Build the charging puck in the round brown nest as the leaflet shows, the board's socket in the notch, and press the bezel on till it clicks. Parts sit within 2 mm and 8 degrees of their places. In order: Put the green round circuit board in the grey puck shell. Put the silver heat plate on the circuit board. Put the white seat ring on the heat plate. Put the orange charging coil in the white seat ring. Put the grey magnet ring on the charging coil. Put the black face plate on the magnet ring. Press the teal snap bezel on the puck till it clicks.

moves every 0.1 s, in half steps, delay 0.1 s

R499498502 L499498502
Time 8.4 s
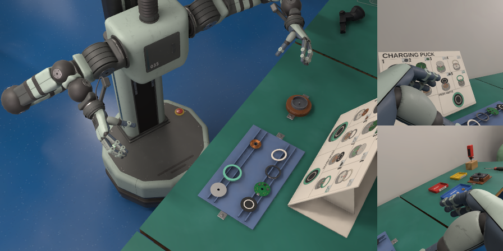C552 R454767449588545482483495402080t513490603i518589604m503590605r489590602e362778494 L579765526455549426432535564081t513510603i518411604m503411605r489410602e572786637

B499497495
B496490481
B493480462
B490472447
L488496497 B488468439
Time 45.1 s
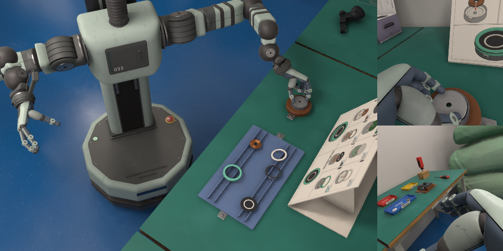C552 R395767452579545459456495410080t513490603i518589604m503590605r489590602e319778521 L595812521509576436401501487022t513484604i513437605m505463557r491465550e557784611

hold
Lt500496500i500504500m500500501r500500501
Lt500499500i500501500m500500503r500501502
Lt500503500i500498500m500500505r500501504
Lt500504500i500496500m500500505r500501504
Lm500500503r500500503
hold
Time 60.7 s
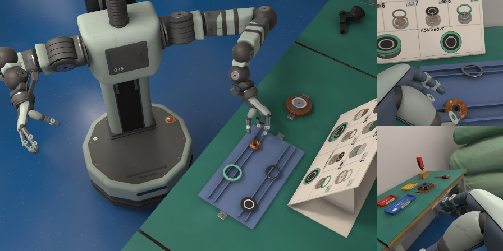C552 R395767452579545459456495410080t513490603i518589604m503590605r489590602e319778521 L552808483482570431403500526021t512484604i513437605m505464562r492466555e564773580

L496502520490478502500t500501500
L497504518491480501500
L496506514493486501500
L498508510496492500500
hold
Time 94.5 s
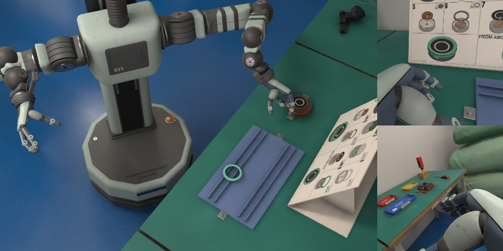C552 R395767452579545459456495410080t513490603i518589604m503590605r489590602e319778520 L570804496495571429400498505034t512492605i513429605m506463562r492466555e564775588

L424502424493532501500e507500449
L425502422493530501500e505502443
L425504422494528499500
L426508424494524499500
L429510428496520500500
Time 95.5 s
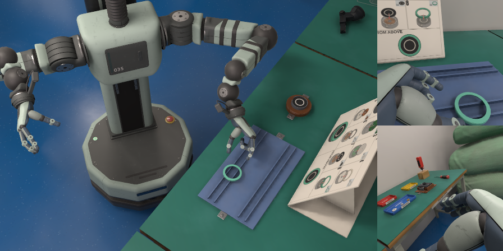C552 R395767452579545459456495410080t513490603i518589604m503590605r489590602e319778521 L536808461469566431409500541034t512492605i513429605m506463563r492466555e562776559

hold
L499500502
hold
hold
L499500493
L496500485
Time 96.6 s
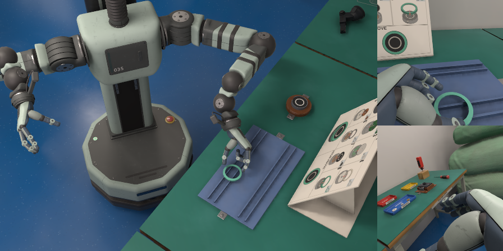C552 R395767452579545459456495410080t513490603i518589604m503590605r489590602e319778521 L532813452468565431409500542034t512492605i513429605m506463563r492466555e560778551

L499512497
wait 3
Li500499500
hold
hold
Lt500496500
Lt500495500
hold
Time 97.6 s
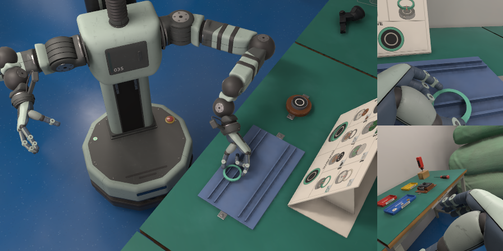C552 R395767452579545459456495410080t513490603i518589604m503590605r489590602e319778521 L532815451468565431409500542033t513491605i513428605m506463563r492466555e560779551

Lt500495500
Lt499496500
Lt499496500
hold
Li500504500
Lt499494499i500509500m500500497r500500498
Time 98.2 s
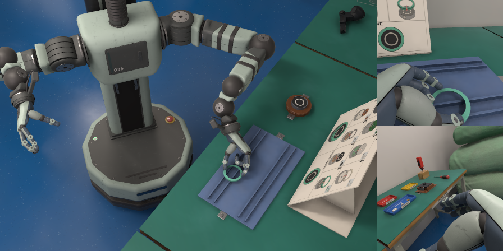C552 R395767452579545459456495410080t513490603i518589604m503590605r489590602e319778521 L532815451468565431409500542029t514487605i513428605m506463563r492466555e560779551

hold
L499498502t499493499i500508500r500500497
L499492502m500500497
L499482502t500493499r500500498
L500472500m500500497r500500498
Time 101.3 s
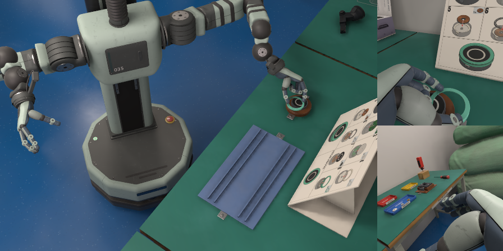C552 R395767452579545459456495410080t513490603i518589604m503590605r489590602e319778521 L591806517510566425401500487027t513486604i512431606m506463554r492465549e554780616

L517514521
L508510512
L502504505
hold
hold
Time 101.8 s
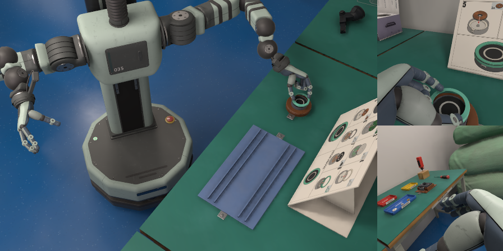C552 R395767452579545459456495410080t513490603i518589604m503590605r489590602e319778520 L594809521510566426401500486027t513486604i512431606m506463554r492465549e552781619

hold
hold
L497498501
hold
hold
L497500501
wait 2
L499502502
L497506501
L497508503
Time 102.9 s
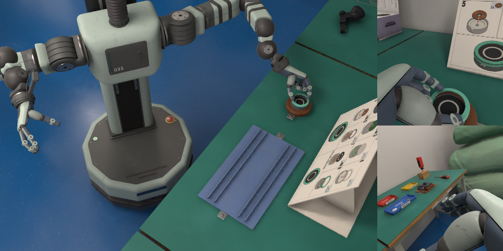C552 R395767452579545459456495410080t513490603i518589604m503590605r489590602e319778520 L594810521510566426401500486027t513486604i512431606m506463554r492465549e552781619

L498508504
hold
L499504502
hold
hold
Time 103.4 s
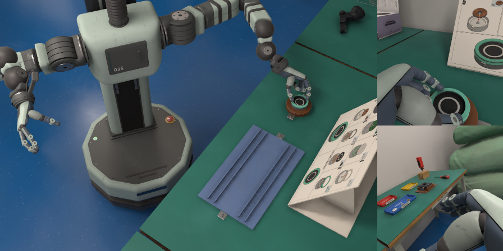C552 R395767452579545459456495410080t513490603i518589604m503590605r489590602e319778521 L594811521511566425401500486027t513486604i513431606m506463554r492465549e552781619

hold
L499504502501500503500
L501506503
hold
L501506503501500503500
hold
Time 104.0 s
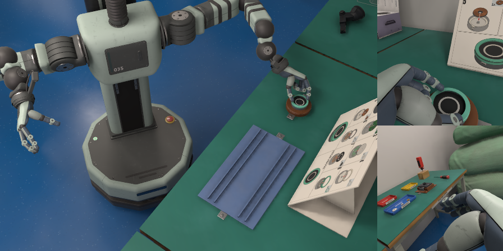C552 R395767452579545459456495410080t513490603i518589604m503590605r489590602e319778521 L594811521510566425401499486027t513486604i514431606m506463554r492465549e552781619

L500506500
hold
hold
hold
L501508503
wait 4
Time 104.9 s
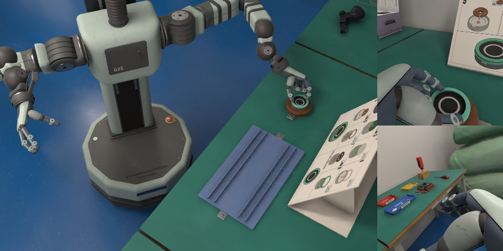C552 R395767452579545459456495410080t513490603i518589604m503590605r489590602e319778521 L594811521510566425401500486027t513486604i514431606m506463554r492465549e552781619

L500508500
hold
L500506500501500503500
L499510502
L499516502
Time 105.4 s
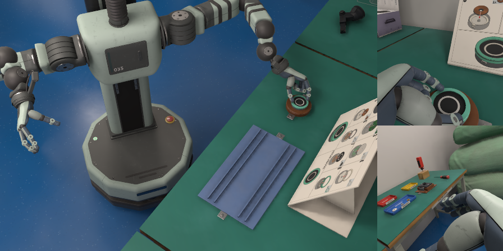C552 R395767452579545459456495410080t513490603i518589604m503590605r489590602e319778520 L594812521510566426401499486027t513486604i513431606m506463554r492465549e552781619

L499522502
L500528500
L500534500
L502538501
L503544499
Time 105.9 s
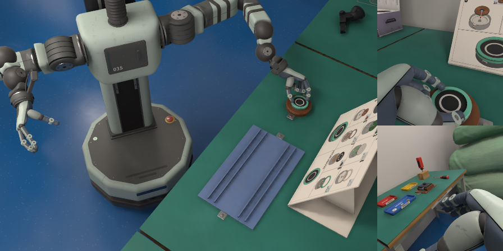C552 R394767452579545459456495410080t513490603i518589604m503590605r489590602e319778520 L594812522511564424401500485026t517486604i516431606m506463554r492465549e551782620

hold
hold
L502534496
L502522496
L502512496
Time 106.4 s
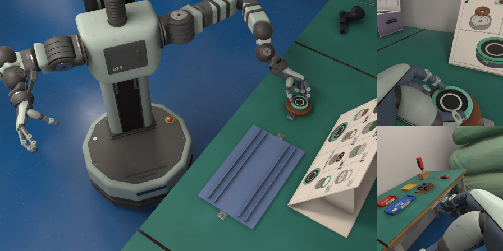C552 R395767452579545459456495410080t513490603i518589604m503590605r489590602e319777520 L593813522511564424401501485026t518486604i517431606m506463554r492465549e551782621

L502504496
L502498496
L501496498
L500496500
hold
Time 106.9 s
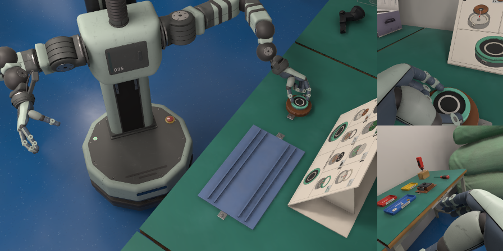C552 R395767452579545459456495410080t513490603i518589604m503590605r489590602e319778520 L594812521510566426401499486026t513486604i513431606m506463554r492465549e552781619

hold
L499494502
L499490502
hold
hold
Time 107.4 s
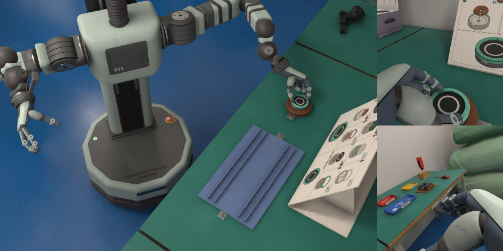C552 R395767452579545459456495410080t513490603i518589604m503590605r489590602e319778520 L594811521509567426401498486026t513486604i512431606m506463554r492465549e552781619

hold
L499502502
L499506502
hold
hold
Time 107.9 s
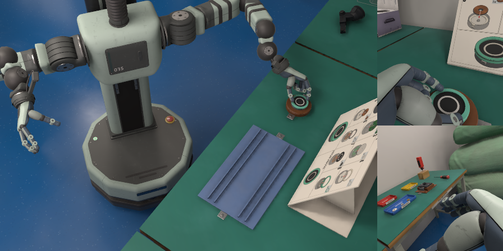C552 R395767452579545459456495410080t513490603i518589604m503590605r489590602e319778520 L594812521509567426401498486026t513486604i512431606m506463554r492465549e552781619

hold
Lr500499499
Lt500498500i501504500m500500502r500500501
Lt499506500i500497500m500500505r500501504
Lt500511500i500493500m499500507r500502506
Lt500511500i500492500m499500506r500501505
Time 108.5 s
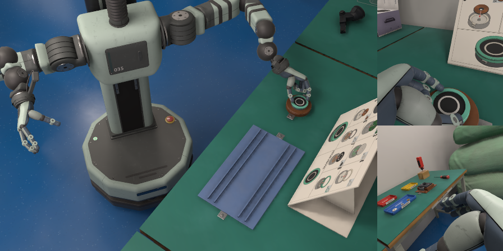C552 R395767452579545459456495410080t513490603i518589604m503590605r489590602e319778520 L594812521509566426401498486029t513488604i513430606m506463558r492466551e552781619

Lr500500503
hold
Lr500500501
hold
L499496502
L499490502
L499482502
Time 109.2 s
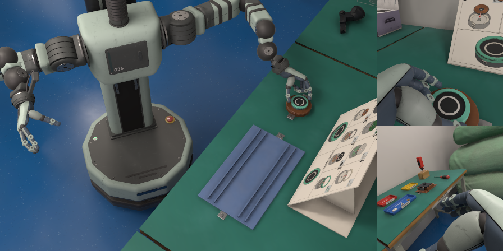C552 R395767452579545459456495410080t513490603i518589604m503590605r489590602e319778520 L594811521509567426401498486042t513498604i513424606m505463562r492466555e552781619

L499472506
L503458519
L507444534
L511432550
L514432565e479492534
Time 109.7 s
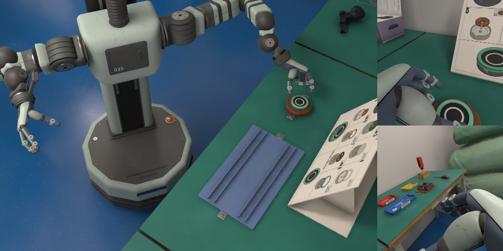C552 R395767452579545459456495410080t513490603i518589604m503590605r489590602e319778521 L595801526509566426401498486042t513498604i513424606m505463562r492466555e551782621

L514442565e473482536
L511454555e476480531
L508468538e480484522
L505482524e487488514
L502490512e492494508
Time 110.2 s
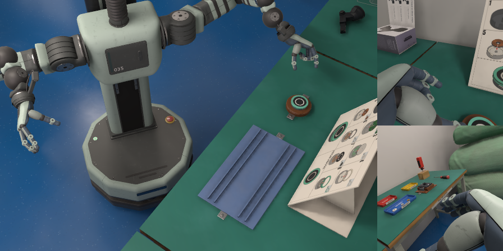C552 R395767452579545459456495410080t513490603i518589604m503590605r489590602e319778520 L598789539509566426401498486042t513498604i513424606m505463562r492466555e545778627

L500496504
hold
hold
hold
hold
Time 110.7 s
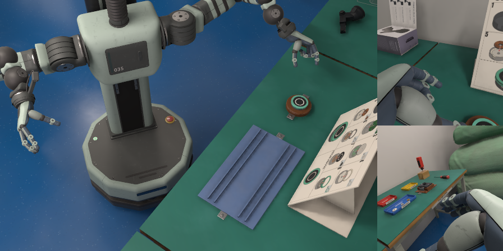C552 R395767452579545459456495410080t513490603i518589604m503590605r489590602e319778520 L598788541509566426401498486042t513498604i513424606m505463562r492466555e544777628

hold
hold
hold
hold
hold
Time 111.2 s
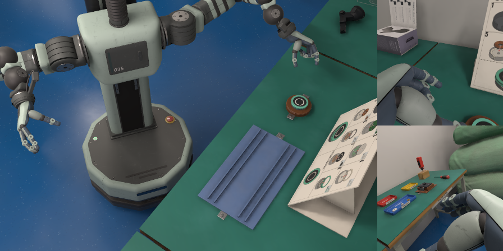C552 R395767452579545459456495410080t513490603i518589604m503590605r489590602e319778520 L598788541509566426401498486042t513498604i513424606m505463562r492466555e545777628

done
